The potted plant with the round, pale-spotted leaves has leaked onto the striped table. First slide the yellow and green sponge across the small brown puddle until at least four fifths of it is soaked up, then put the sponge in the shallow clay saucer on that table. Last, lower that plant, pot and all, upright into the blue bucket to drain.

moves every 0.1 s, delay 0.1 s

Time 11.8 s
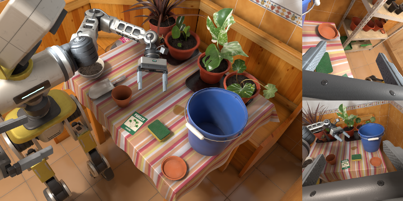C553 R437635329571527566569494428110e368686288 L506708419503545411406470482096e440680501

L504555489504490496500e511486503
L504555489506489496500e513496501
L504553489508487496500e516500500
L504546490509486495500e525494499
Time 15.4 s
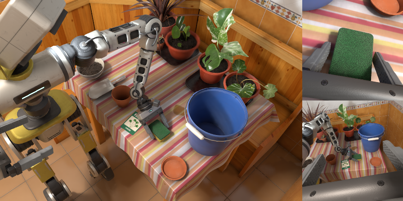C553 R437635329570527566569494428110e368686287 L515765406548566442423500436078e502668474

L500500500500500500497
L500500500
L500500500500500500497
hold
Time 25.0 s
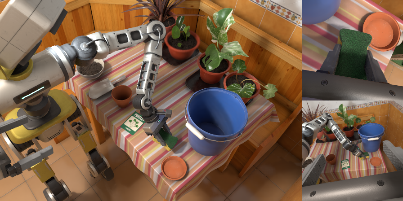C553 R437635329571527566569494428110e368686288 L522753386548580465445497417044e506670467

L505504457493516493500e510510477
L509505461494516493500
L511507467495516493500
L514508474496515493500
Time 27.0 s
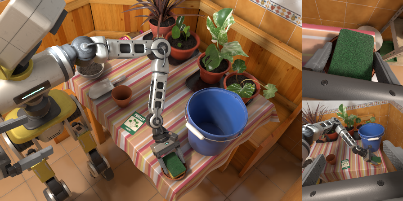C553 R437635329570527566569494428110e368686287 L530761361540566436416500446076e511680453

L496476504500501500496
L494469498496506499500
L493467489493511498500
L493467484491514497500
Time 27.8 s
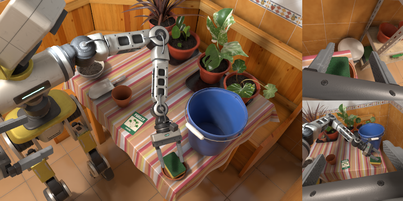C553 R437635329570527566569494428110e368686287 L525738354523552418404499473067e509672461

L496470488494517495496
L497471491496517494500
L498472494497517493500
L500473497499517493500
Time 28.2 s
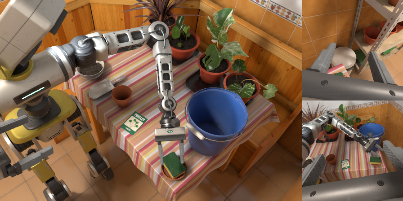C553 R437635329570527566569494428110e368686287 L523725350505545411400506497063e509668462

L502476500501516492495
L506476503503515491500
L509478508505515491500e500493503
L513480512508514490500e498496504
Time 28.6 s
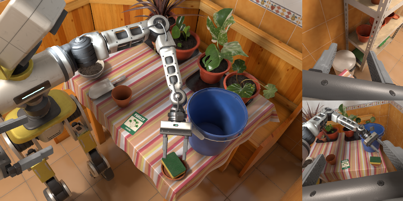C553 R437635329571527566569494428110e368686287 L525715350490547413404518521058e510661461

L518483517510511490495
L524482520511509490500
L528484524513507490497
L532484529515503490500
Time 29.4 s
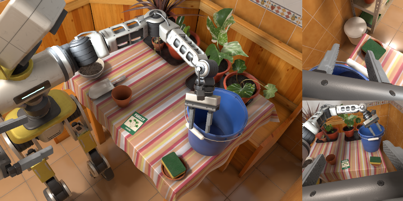C553 R437635329571527566569494428110e368686287 L548700372495579439414528544045e508656464

L532487539515490496500
L530487540514488497500
L527489539513487498495
L524491538512487498500e499493500
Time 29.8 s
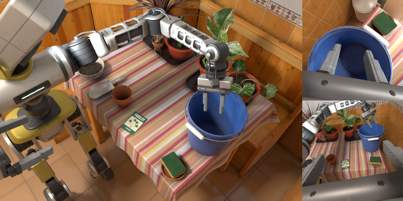C553 R437635329571527566569494428110e368686287 L562695389507590458410524536040e508655464

L522492537512486499500
L520493537511485499500
L518496536510484499500
L516499535510484499500
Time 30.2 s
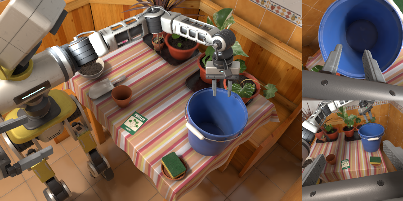C553 R437635329571527566569494428110e368686287 L571691405516596476404521519040e508652464

L515501534510484499500
L514503533509484499500
L514505532509484498500
L514508532509484497500
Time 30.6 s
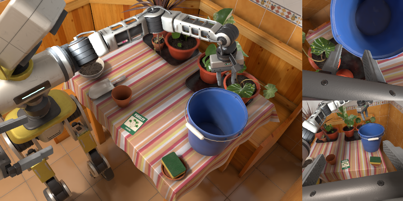C553 R437635329571527566569494428110e368686287 L577692420521598493402521499040e508652464

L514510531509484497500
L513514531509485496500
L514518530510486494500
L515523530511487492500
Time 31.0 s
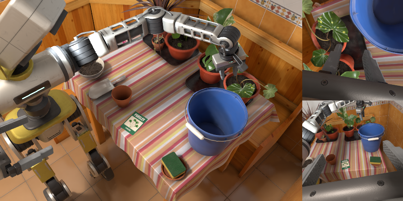C553 R437635329571527566569494428110e368686287 L583697433526596511406527480040e508653464

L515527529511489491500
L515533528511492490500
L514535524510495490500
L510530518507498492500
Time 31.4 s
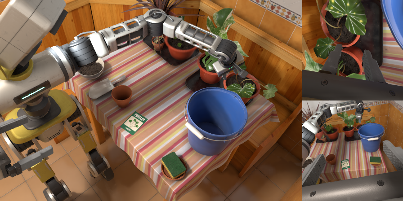C553 R437635329571527566569494428110e368686287 L590709445535588531414544472040e508656464

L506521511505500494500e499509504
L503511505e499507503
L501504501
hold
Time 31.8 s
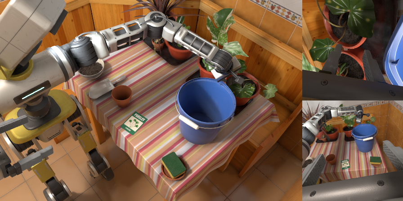C553 R437635329570527566569494428110e368686287 L592717449541584536418551475040e508659465

hold
L499494499497497498500
L499487497494494497503
L498482496492492497500
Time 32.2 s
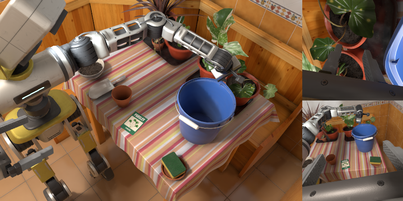C553 R437635329570527566569494428110e368686288 L592716449541584535420552471041e508659465

L497480495491490496500
L496480495490489496500
L494483495489489496500
L490489496489489496500
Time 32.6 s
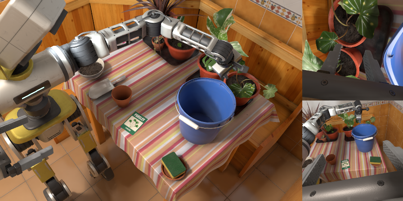C553 R437635329570527566569494428110e368686287 L590707447541586529428551452043e506659468

L488494497489489495503
L486497498489488495500
L485499498489488496500
L485499498489489496500
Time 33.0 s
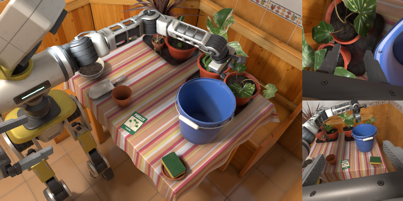C553 R437635329570527566569494428110e368686287 L585705446543588522441546433046e503662473

L485499498489489495500
L485499498489488495500
L485499498489488496500
L485499498489489496500
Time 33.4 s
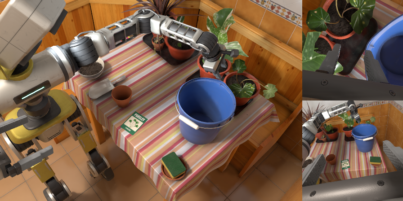C553 R437635329570527566569494428110e368686287 L579704445546587515457537418046e497665480

L485498498489489496500e487513511
L485498498489488496500e487514510
L486498498489488495500
L486499498489489495500
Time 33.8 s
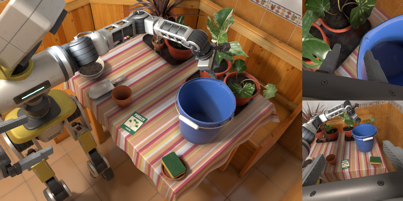C553 R437635329570527566569494428110e368686287 L572703444550586509474525407046e492671484

L485498498489489496500
L485498498488488496500
L486499498489488496500
L488506499490490496500
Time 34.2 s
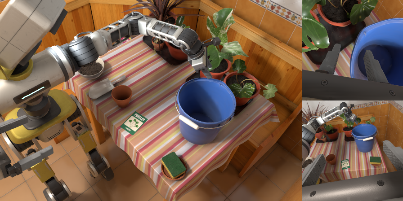C553 R437635329570527566569494428110e368686288 L566703443554584503492509401046e486675488

L490514499492492497500
L494523500495495498500e488510505
L498528500e492508503
L500526500e496504501
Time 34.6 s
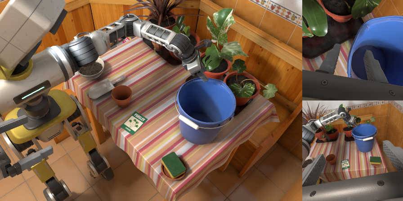C553 R437635329571527566569494428110e368686288 L562710443557582501503500400046e480680491

L500522500e497502501
L499513500
hold
hold
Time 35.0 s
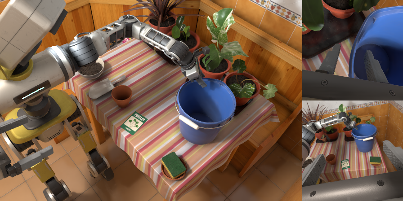C553 R437635329571527566569494428110e368686287 L562717443557582501502500400046e479681492

L500500500500500500496
hold
hold
L500499500500501500496
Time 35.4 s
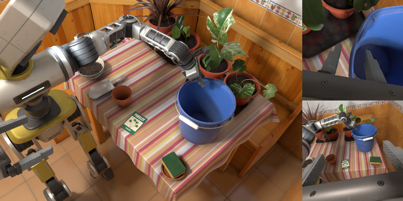C553 R437635329571527566569494428110e368686287 L562717443557582501502500400042e479681492

hold
L500500500500500500496
hold
L500500500500500500496
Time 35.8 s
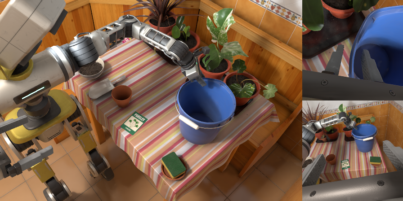C553 R437635329571527566569494428110e368686287 L562717443557582501502500400034e478681492

L500500500
L500500500500500500496
hold
L500500500500500500496
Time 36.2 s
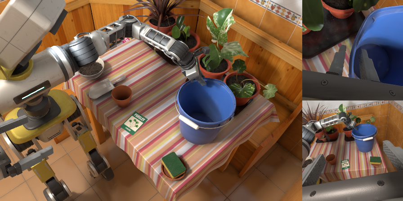C553 R437635329571527566569494428110e368686287 L562717443557582501502500400026e478681492

hold
L500500500500500500496
hold
L500500500500500500496
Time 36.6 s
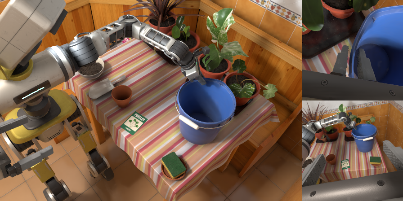C553 R437635329571527566569494428110e368686287 L562717443557582501502500400018e479681492

hold
L500500500500500500496
hold
L500500500500500500497
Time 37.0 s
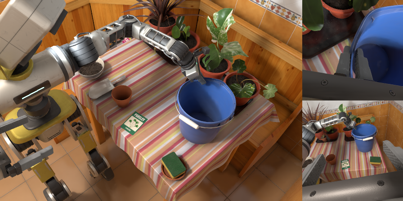C553 R437635329571527566569494428110e368686287 L562717443558582501502500400011e478681492

hold
hold
hold
hold
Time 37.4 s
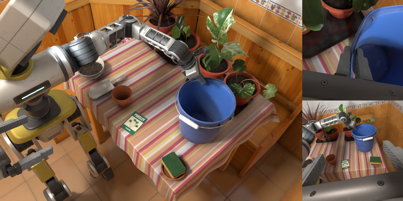C553 R437635329571527566569494428110e368686287 L562717443558582500502499400010e478681492

hold
hold
L501500494
L501500487
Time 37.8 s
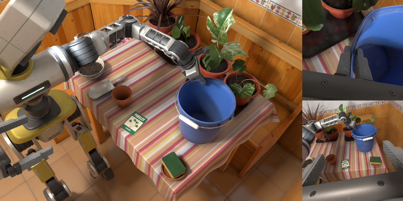C553 R437635329571527566569494428110e368686287 L562717443558582500502499400010e478681492

L501501483
L501501483
L500501485
L500500487501500500535
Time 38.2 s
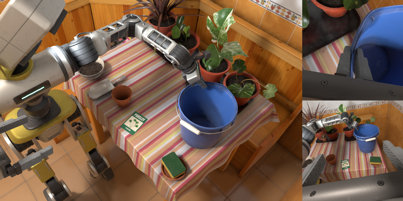C553 R437635329571527566569494428110e368686287 L563717436558582500502499400010e483679490

L500500492
L501500497
hold
L500500500
